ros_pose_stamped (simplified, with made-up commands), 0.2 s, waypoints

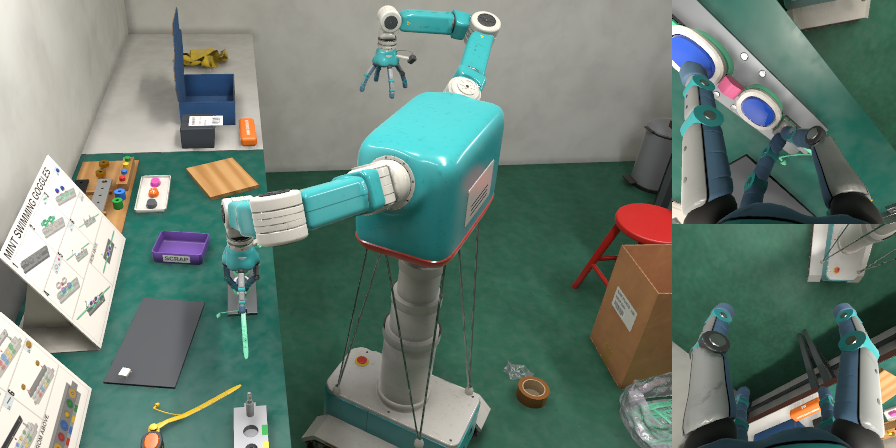R 344 -421 255, -1 0 -100, 70 72 0, 126, tips 0 -73 123, 72 0 123, 0 72 123, -72 0 123. L 291 431 43, 1 1 -100, -81 -59 -1, 0, tips 0 4 122, 93 0 112, 0 -6 122, -96 0 108. Base. Camera -464 1404 1043, 39 -74 -55, -87 -49 4
right_pose: {position: {x: 0.3445, y: -0.4211, z: 0.2547}, orientation: {x: -0.375, y: -0.927, z: 0.001, w: 0.005}}
right_gripper: {position: 0.1261}
right_thumb: {thumb_x: 0.0000, thumb_y: -0.0726, thumb_z: 0.1232}
right_index: {index_x: 0.0724, index_y: 0.0000, index_z: 0.1233}
right_middle: {middle_x: 0.0000, middle_y: 0.0724, middle_z: 0.1233}
right_ring: {ring_x: -0.0724, ring_y: 0.0000, ring_z: 0.1233}
left_pose: {position: {x: 0.2906, y: 0.4311, z: 0.0426}, orientation: {x: -0.892, y: 0.451, z: -0.001, w: 0.004}}
left_gripper: {position: 0.0000}
left_thumb: {thumb_x: 0.0000, thumb_y: 0.0045, thumb_z: 0.1217}
left_index: {index_x: 0.0928, index_y: 0.0000, index_z: 0.1116}
left_middle: {middle_x: 0.0000, middle_y: -0.0055, middle_z: 0.1217}
left_ring: {ring_x: -0.0961, ring_y: 0.0000, ring_z: 0.1083}
base: {forward: 0.0000, left: 0.0000, turn_left: 0.000}

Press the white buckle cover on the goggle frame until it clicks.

right_pose: {position: {x: 0.3457, y: -0.4202, z: 0.2547}, orientation: {x: -0.375, y: -0.927, z: 0.002, w: 0.005}}
left_pose: {position: {x: 0.2897, y: 0.4313, z: 0.0296}, orientation: {x: -0.892, y: 0.451, z: 0.001, w: 0.001}}
left_thumb: {thumb_x: 0.0000, thumb_y: 0.0019, thumb_z: 0.1200}
left_index: {index_x: 0.0958, index_y: 0.0000, index_z: 0.1088}
left_middle: {middle_x: 0.0000, middle_y: 0.0015, middle_z: 0.1177}
left_ring: {ring_x: -0.0952, ring_y: 0.0000, ring_z: 0.1079}
base: {forward: 0.0002, left: 0.0000, turn_left: 0.000}
